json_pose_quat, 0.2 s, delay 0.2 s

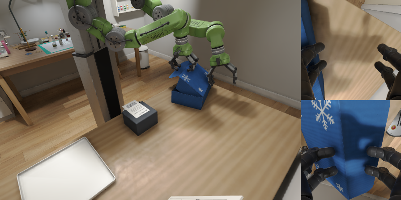R 505 -5 148, 11 9 -99, -99 4 -11, 47, tips 19 -31 131, 18 32 130, -18 31 131, -18 -31 130. L 706 38 96, 34 -12 -93, 94 2 34, 91, tips 19 54 147, 18 -53 147, -18 -54 147, -18 54 147. Base. Camera 729 -802 554, -39 70 -59, 89 45 -6
{"right": {"position": [0.505, -0.005, 0.148], "rotation": [0.072, -0.694, 0.716, -0.004], "gripper": 0.047, "thumb": [0.019, -0.031, 0.131], "index": [0.018, 0.032, 0.130], "middle": [-0.018, 0.031, 0.131], "ring": [-0.018, -0.031, 0.130]}, "left": {"position": [0.706, 0.038, 0.096], "rotation": [0.166, 0.695, 0.695, 0.078], "gripper": 0.091, "thumb": [0.019, 0.054, 0.147], "index": [0.018, -0.053, 0.147], "middle": [-0.018, -0.054, 0.147], "ring": [-0.018, 0.054, 0.147]}, "base": [0.000, 0.000, 0.000]}

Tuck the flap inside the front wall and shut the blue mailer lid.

{"right": {"position": [0.516, -0.007, 0.134], "rotation": [0.173, -0.676, 0.709, -0.104], "gripper": 0.046, "index": [0.018, 0.031, 0.131], "middle": [-0.018, 0.031, 0.130]}, "left": {"thumb": [0.019, 0.053, 0.147], "index": [0.018, -0.054, 0.147], "middle": [-0.018, -0.055, 0.147], "ring": [-0.018, 0.055, 0.147]}}
